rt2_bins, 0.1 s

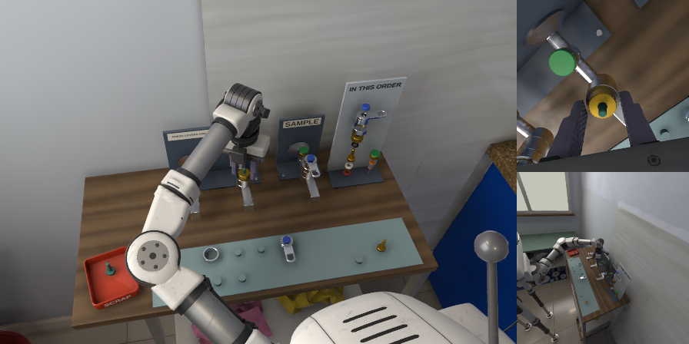R 767 -59 110, 0 -1 -100, -62 -79 1, 37. Base. Camera 115 164 924, 60 -24 -76, -34 -94 3

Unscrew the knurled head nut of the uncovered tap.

0 128 128 128 128 128 128 170 128 128 128
